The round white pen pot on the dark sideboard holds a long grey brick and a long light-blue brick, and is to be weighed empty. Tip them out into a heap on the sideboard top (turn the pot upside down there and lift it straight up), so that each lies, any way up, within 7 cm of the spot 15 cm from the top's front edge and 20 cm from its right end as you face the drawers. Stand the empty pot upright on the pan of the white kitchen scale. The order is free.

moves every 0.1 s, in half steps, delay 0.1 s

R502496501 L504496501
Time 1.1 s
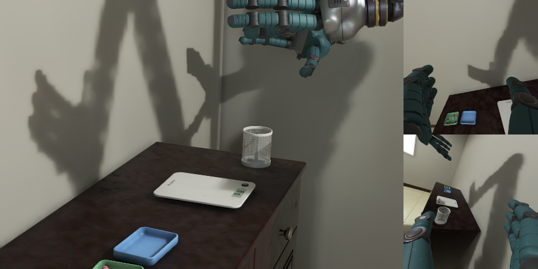C518 R565589761434507425430457558202t500381732i537616735m500616735r463616735e638472818 L528544596403514518522537590202t500620732i537383734m500383734r463383734e655433611

R501500498500500498500t500506500i500494500m500494500r500494500
R502506491501498496500t500511500i500489500m500489500r500489500
R500516482502496491500t500511500i500489500m500489500r500489500 L502496501
R495526472503494487500t500509499i500489499m500489499r500489499
R493534463503492485500t500507499i500489499m500489499r500489499
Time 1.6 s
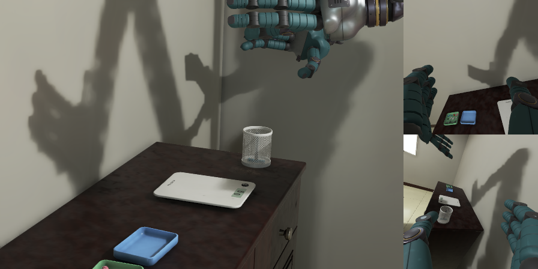C518 R564592758436511424427461556185t500392732i537605735m500605735r463605735e637472816 L528544596403514518522537590202t500620732i537383734m500383734r463383734e655433611

R494536460504492483500t500506500i500489500m500489500r500489500
R494536460505492480500t500506500i500488500m500488500r500488500
R495536462506492482500t500508500i500487500m500487500r500487500
R494536460508494482500t500508500i500488500m500488500r500488500e474500459
R494538460508494482500t500509499i500488500m500488500r500488500e473498455
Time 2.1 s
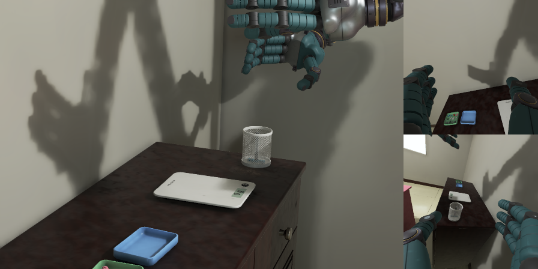C518 R562603747445523420417472548157t500402732i537586734m500586734r463586734e631473809 L528544596403514518522537590202t500620732i537383734m500383734r463383734e655433612

R494536460508494482500t500509499i500487500m500487500r500487500e475500457
R494536460508494484500t500509499i500488500m500488500r500488500
R494536460508494484500t500510500i500495500m500495500r500495500
R493536461508496484500t500511500i500496500m500496500r500496500
R491540461503496487500t500512500
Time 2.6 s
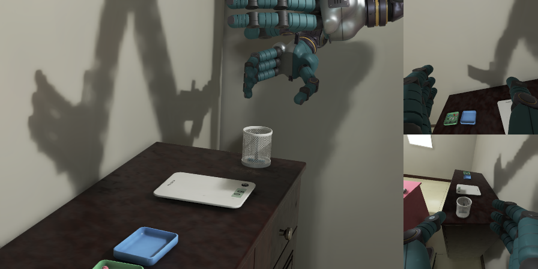C518 R560615735456537418410484541129t500414732i537572734m500572734r463572734e624474798 L528544596403514518522537590202t500620732i537383734m500383734r463383734e655433612

R491544461496496491500t500507500i500499500m500499500r500499500
R489548464488496495500t500506500i500495500m500495500r500495500e455570492
R488548466483496498500t500502500i500499500m500499500r500499500e453588501
R488550466481496498500t500505500e455598509
R488548468481496498500t500508500i500498500m500498500r500498500e461598509
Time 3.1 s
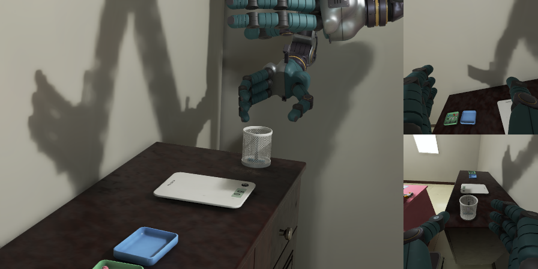C518 R557628724463532413407495537116t500424732i537568734m500568734r463568734e613489794 L528544596403514518522537590202t500620732i537383734m500383734r463383734e655433612

R491536473484498500500t500503500i500501500m500501500r500501500e471582507
R496526483490500500500
R500510492494502499500i500502500m500502500r500502500
hold
hold
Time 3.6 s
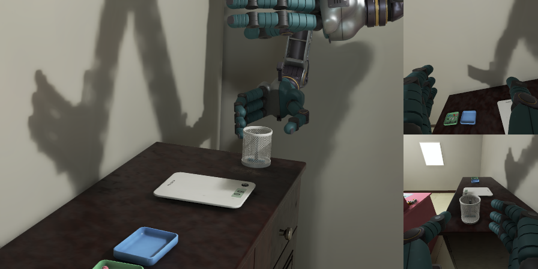C518 R554636718466522408406501535113t500428732i537569734m500569734r463569734e607507796 L528544596403514518522537590202t500620732i537383734m500383734r463383734e655433612

hold
hold
hold
hold
R503494503
hold
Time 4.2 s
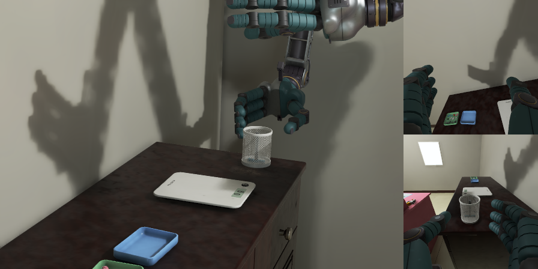C518 R554636718465522409407500535113t500428732i537569734m500569734r463569734e607507796 L528544596403514518522537590202t500620732i537383734m500383734r463383734e655433612

hold
hold
R500502490499500502500t500504500i500496500m500496500r500496500
R497510478497500503500t500509500i500491500m500491500r500491500
R493518463494500501500t500512500i500488500m500488500r500488500
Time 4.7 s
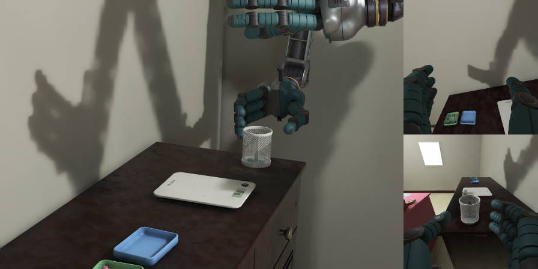C518 R554637717465522409406500535111t500429732i537568734m500568734r463568734e607507796 L528544596403514518522537590202t500620732i537383734m500383734r463383734e655433612

R491522453492500502500t500504500i500499500m500499500r500499500
R488522449493500504500t500501500i500499500m500499500r500499500e481554480
R488520451493502504500t500504500i500497500m500497500r500497500e482548478
R490512457i500496500m500496500r500496500
R492504465498502500500t500502500i500498500m500498500r500498500
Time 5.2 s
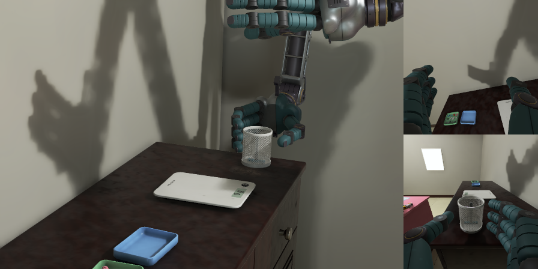C518 R550643704466514407406500535095t500437732i537560734m500560734r463560734e602520792 L527544596403514518522537590202t500620732i537383734m500383734r463383734e655433612

R492498477t500505500i500495500m500495500r500495500
R497498486t500505500
R501498494i500495500m500495500r500495500
Rt500505500i500495500m500495500r500495500
R502496501t500505500i500495500m500495500r500495500
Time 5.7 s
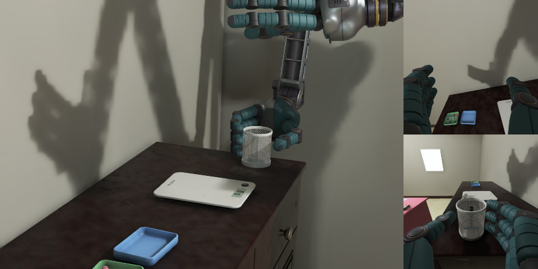C518 R549644699465514407406500535083t500443732i537555735m500555735r463555735e601522790 L528544596403514518522537590202t500620732i537383734m500383734r463383734e655433612

Rt500505500i500495500m500495500r500495500
Rt500505500i500495500m500495500r500495500
Rt500499500i500499500m500499500r500495500
Rt500501500r500499500
Rt500506499i500498500m500498500r500499500
Rt500511498i500495499m500495499r500497499
Rt500515497i500493499m500493499r500495499
R502494501r500494499
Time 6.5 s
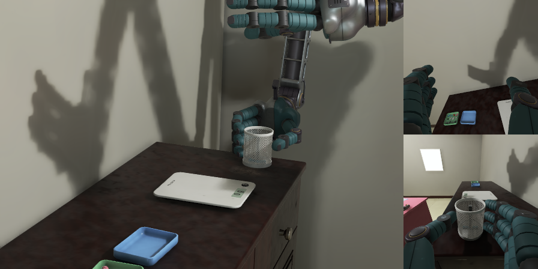C518 R549643699465514407406500535075t500447732i537550735m500550735r463549735e601522790 L528544596403514518522537590202t500620732i537383734m500383734r463383734e655433612

R502486501i500493499m500493499r500493499
R502474500
R503458495502498493500
R504450491504498485500
R505456480506498472500e507424461
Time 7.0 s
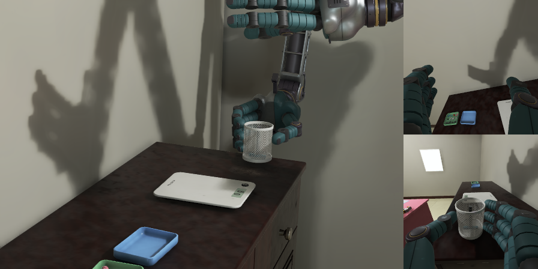C518 R549638698466516407406503535073t500449731i537550735m500550735r463548735e602516789 L527544597403514518522537590202t500620732i537383734m500383734r463383734e655433612

R509468471507498459500e506428447
R509474463509498453500e508428440
R507478461511500450500e511428436
R508478463512504450500e514432431
R509478463515506451500
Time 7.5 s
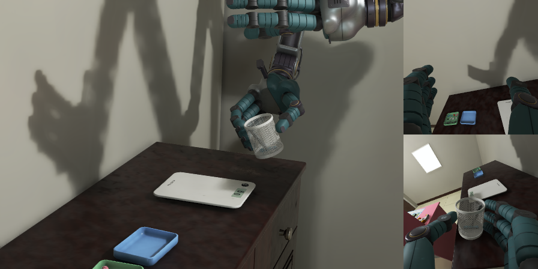C518 R550632690477536410416539537073t500449731i537550735m500550735r463548735e605495776 L527544596403514518522537590202t500620732i537383734m500383734r463383734e655433611

R511478460515508453500
R509480459518510455500
R509482459518514456500
R510484458521516458500
R510492458523518457500e525466401
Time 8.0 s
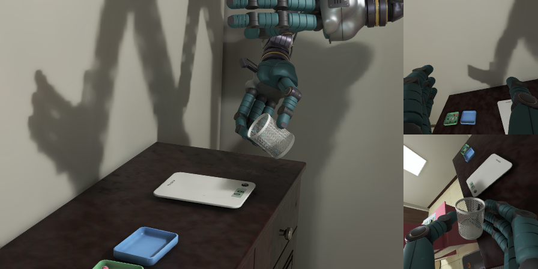C518 R553628679489558419445564553073t500449731i537550735m500550735r463548735e611478757 L528544596403514518522537590202t500620732i537383734m500383734r463383734e655433612

R511502454523520459500e521480392
R511516450526522461500e520492388
R511522450526524463500e522502386
R511524452527524469500
R511520454526524473500
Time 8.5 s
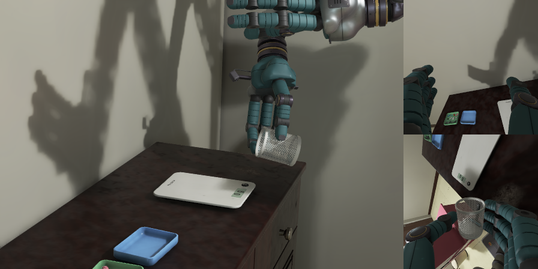C518 R556633667501577436484563576073t500449731i537550735m500550735r463548735e617473728 L527544596403514518522537590202t500620732i537383734m500383734r463383734e655433612

R510514465520520481500
R507508480514514490500
R504502493
hold
hold
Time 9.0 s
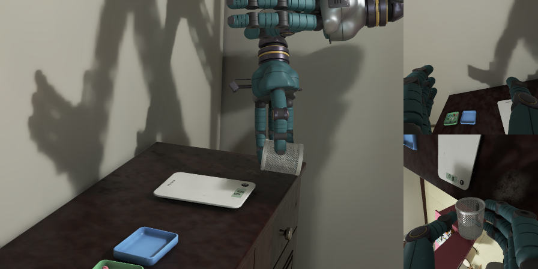C518 R557637661504585448503552585073t500449731i537550735m500550735r463548735e623474710 L528544596403514518522537590202t500620732i537383734m500383734r463383734e655433612

hold
hold
hold
R502498500499506496500
R500500498500512492500
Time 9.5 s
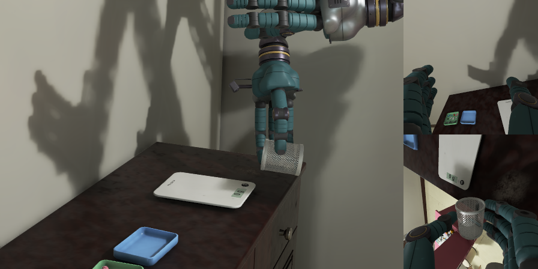C518 R557637661503585447503553585073t500449731i537550735m500550735r463548735e623474710 L528544596403514518522537590202t500620732i537383734m500383734r463383734e655433612

R497502495501518487500
R494504491502526483500
R493506489502530483500e500522473
R495504489502530483500e500522473
R496504491500530484500e499520478
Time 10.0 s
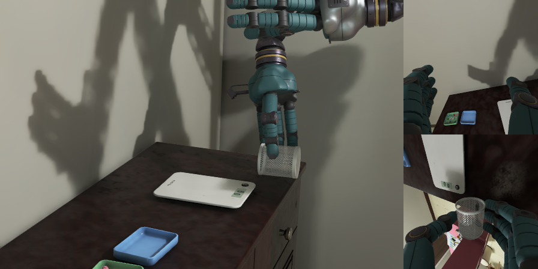C518 R555639658504585448529549582073t500449731i537550735m500550735r463548735e623478706 L527544596403514518522537590202t500620732i537383734m500383734r463383734e655433612

R494504491500530484500e496520483
R494506491502528483500
R493504489502528483500
R494502491501528485500
R494502493499526486500
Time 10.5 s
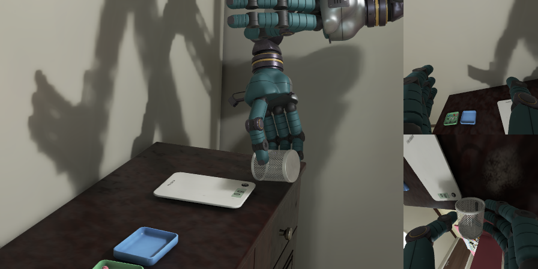C518 R553641655505585448559540570073t500449731i537550735m500550735r463548735e623482701 L528544596403514518522537590202t500620732i537383734m500383734r463383734e655433612

R494498499495522487500t500512498i500492499m500492499
R495496503491518490500
R495494505489516490500
R495494505489514490500
R495492505489514490500
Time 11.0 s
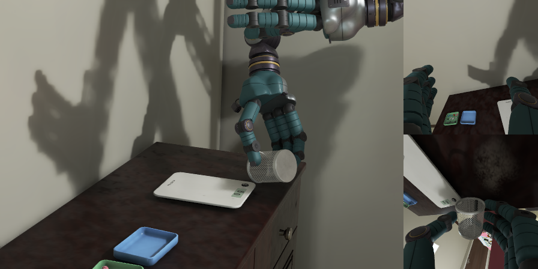C518 R551641655504582442576535555073t500448731i537549735m500549735r463548735e620484704 L528544596403514518522537590202t500620732i537383734m500383734r463383734e655433612

R495494505489514488500
R496494509487510491500e477522522
R496496509486508491500
R496496509486508491500
R498496511486508491500
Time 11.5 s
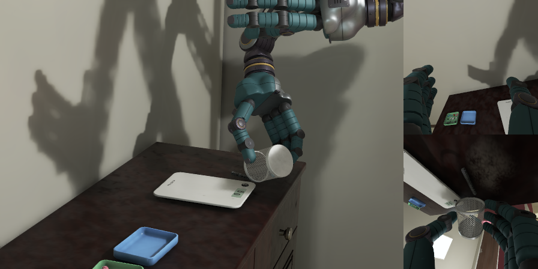C518 R549641656505574433584532543073t500448732i537549735m500549735r463548735e614488711 L528544596403514518522537590202t500620732i537383734m500383734r463383734e655433612

R497494513484508492500
R495496514482508492500
R494494516479508489500
R491494523476510485500
R488492526473510484500
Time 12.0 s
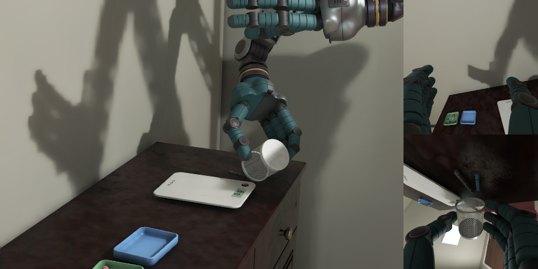C518 R547640659506562422591530530073t500448732i537549735m500549735r463548735e607494722 L528544596403514518522537590202t500620732i537383734m500383734r463383734e655433612

R486494528471510482500
R481494531475512481500
R479496534479510480500e474564547
R477496532483510479500
R476494530483510479500
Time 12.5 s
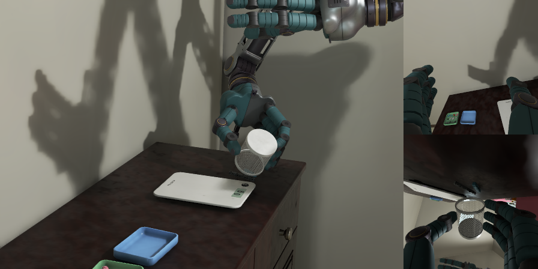C518 R541639666508542410597517516073t500448732i537549735m500549735r463548735e599508738 L528544596403514518522537590202t500620732i537383734m500383734r463383734e655433612

R479480526481508480500
R487468522481506482500
R493448514478506487500
R500434508477504491500
R502424508478502495500e500498527
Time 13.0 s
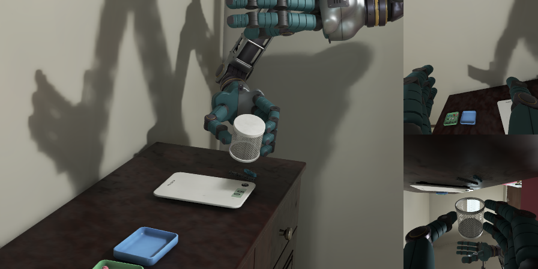C518 R537630671508524403600501509073t500448732i537549735m500549735r463548735e596518750 L527544596403514518522537590202t500620732i537383734m500383734r463383734e655433612

R500420510479500499500e503492520
R502436508484500500500
R501456506487500499500
R503476503
hold
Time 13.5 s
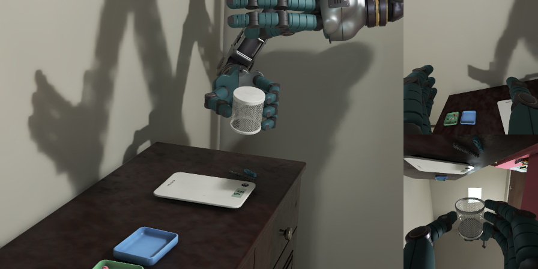C518 R536614673507511401600500507073t500448732i537549735m500549735r463548735e597514756 L528544596403514518522537590202t500620732i537383734m500383734r463383734e655433612

R504496499498498500500
hold
R502496500499500502500
R497496497499502513500
R494496491501502529500
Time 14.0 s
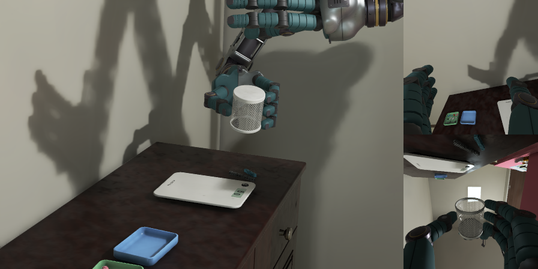C518 R536614672508510401600502508073t500448732i537549735m500549735r463548735e597515756 L528544596403514518522537590202t500620732i537383734m500383734r463383734e655433612

R485494481503500553500
R477494473505500573500e503486479
R474494467508500583500e506478472
R473494465511498586500e504480474
R471492466511496588500e506480474
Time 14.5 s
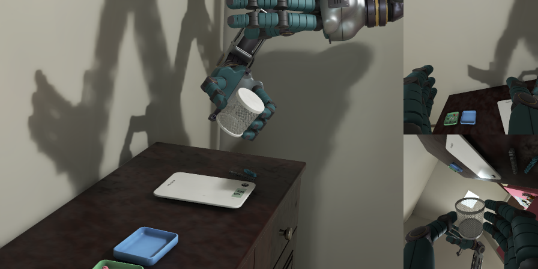C518 R530614665500516401580559509073t500448732i537549735m500549735r463548735e597511753 L528544596403514518522537590202t500620732i537383734m500383734r463383734e655433612

R469494466513496589500e506480474
R471498466515494587500e506484472
R471502466515494587500e503494470
R471510466513492587500
R473518465512492585500
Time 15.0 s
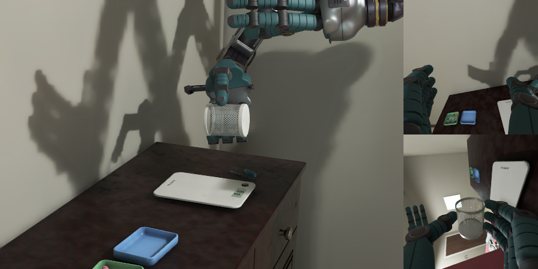C518 R520615656490523403507597522073t500448732i537549735m500549735r463548735e599506746 L528544596403514518522537590202t500620732i537383734m500383734r463383734e655433612

R472524468512492584500e494530477
R472526468512492584500e495534472
R471526466514494585500e495534472
R473524465516494585500e495534472
R476530469518494582500e496538474
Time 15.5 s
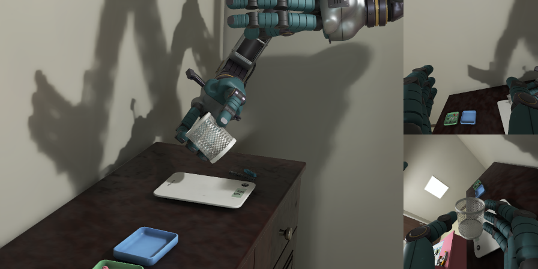C518 R511622646480522405432567530073t500448732i537549735m500549735r463548735e597514740 L527544596403514518522537590202t500620732i537383734m500383734r463383734e655433612

R480536476517494578500e496546474
R488544486515494569500
R497548495511494555500
R500544500507496537500
R503534503503498522500
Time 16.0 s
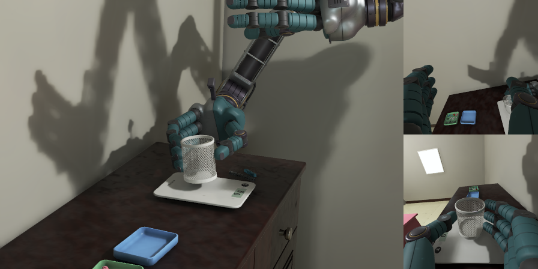C518 R507634641474519405404508527073t500448732i537549735m500549735r463548735e596527736 L528544596403514518522537590202t500620732i537383734m500383734r463383734e655433612

R505520503502500510500
R504508501
hold
R502498501
hold
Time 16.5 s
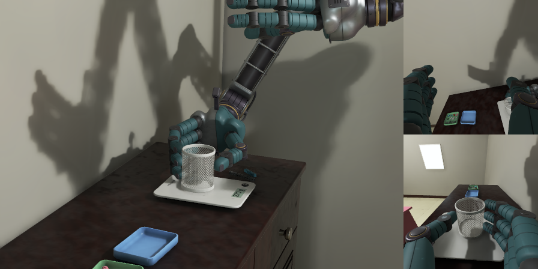C518 R507639641473518405404501527073t500448732i537549735m500549735r463548735e595533736 L528544596403514518522537590202t500620732i537383734m500383734r463383734e655433612

hold
Rt500508499i500496499m500495499r500496499
Rt500502500i500499500m500499500r500499500
Rt500499500i500501500m500501500r500501500
Rt500499500i500502500m500502500r500502500
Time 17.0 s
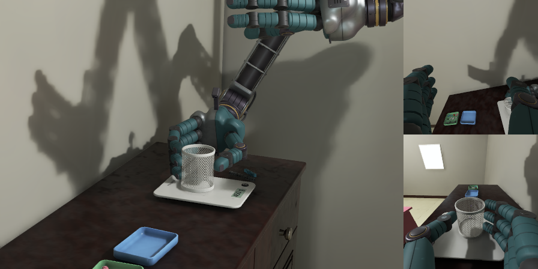C518 R507639641473518405404501527074t500448732i537549735m500550735r463548735e595533736 L528544596403514518522537590202t500620732i537383734m500383734r463383734e655433612

Rt500498500i500502500m500502500r500503500
Rt500498500i500503500m500503500r500503500
Rt500494500i500505500m500505500r500507500
Rt500495500
hold
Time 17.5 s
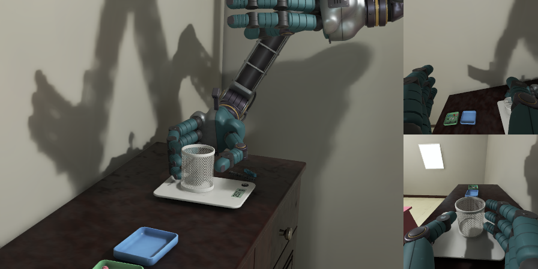C518 R507639641473519405404501527082t500444732i537554735m500554735r463553735e595533736 L528544596403514518522537590202t500620732i537383734m500383734r463383734e655433612

hold
R503494503t500497500i500504500m500504500r500503500
R506494509t500491500i500509500m500509500r500509500
R509492518t500486500i500514500m500514500r500514500
R512490532t500482500i500517500m500517500r500517500e501492504
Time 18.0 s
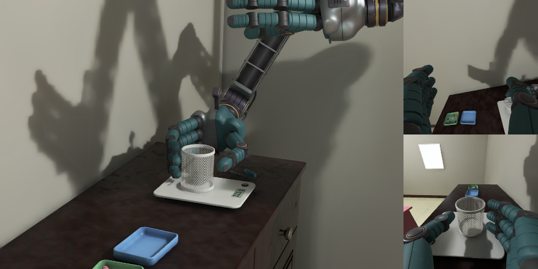C518 R507639642473519405404501527095t500437732i537561735m500561735r463561735e595532736 L528544596403514518522537590202t500620732i537383734m500383734r463383734e655433612

R514488542502500500500t500484500i500515500m500515500r500515500e499486506
R515484544504498499500e499480515
R513474546508498498500
R514458550513498495500t500498500
R516442548519498493500
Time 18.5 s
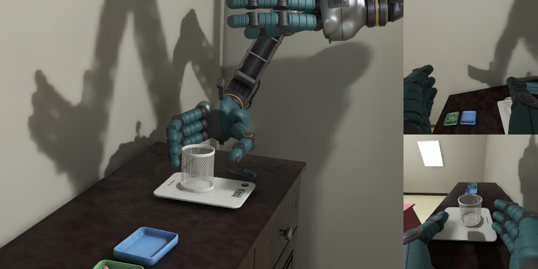C518 R510635654473523407404501528129t500420732i537577735m500577735r463577735e596524740 L527544596403514518522537590202t500620732i537383734m500383734r463383734e655433612

R515430546523498492500
R517426543527496493500e535392475
R515426544527496493500e540400468
R513434538523496492500
R509450529517496494500
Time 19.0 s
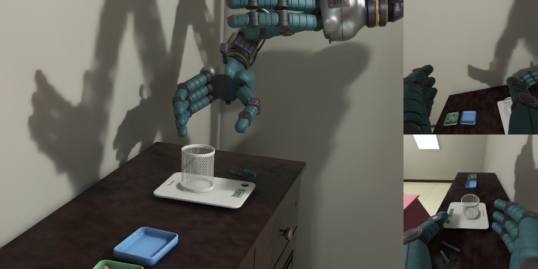C518 R514618666474544414404501529129t500420732i537578735m500578735r463578735e604494737 L528544596403514518522537590202t500620732i537383734m500383734r463383734e655433612

R507470519512498497500
R502484508506498499500
hold
hold
hold
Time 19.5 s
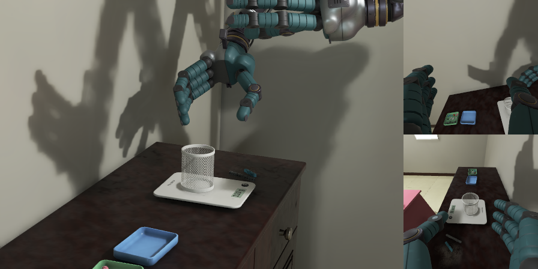C518 R515614670477551417404501528129t500420732i537578735m500578735r463578735e609485735 L527544596403514518522537590202t500620732i537383734m500383734r463383734e655433612

R504496501
hold
R504496501
R504494501
hold
R504496499
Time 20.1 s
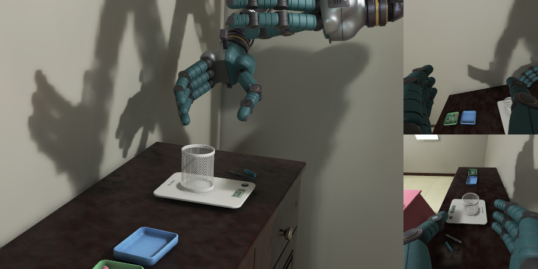C518 R515614670477551417404501528129t500420732i537578735m500578735r463578735e609485735 L528544596403514518522537590202t500620732i537383734m500383734r463383734e655433612

hold
hold
hold
hold
hold
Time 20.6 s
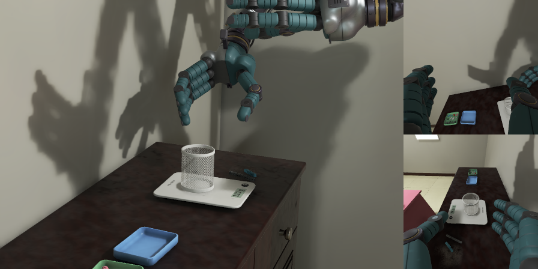C518 R515614669477551417404501528129t500420732i537578735m500578735r463578735e609485735 L528544596403514518522537590202t500620732i537383734m500383734r463383734e655433612

hold
hold
hold
hold
hold
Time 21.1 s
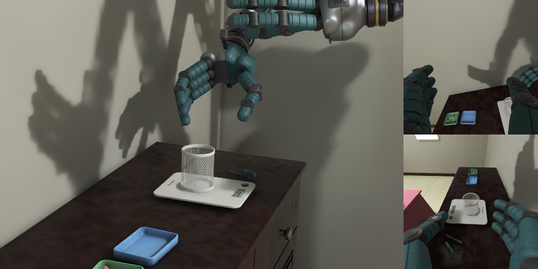C518 R515614669477551417404501528129t500420732i537578735m500578735r463578735e609485735 L528544596403514518522537590202t500620732i537383734m500383734r463383734e655433612

done
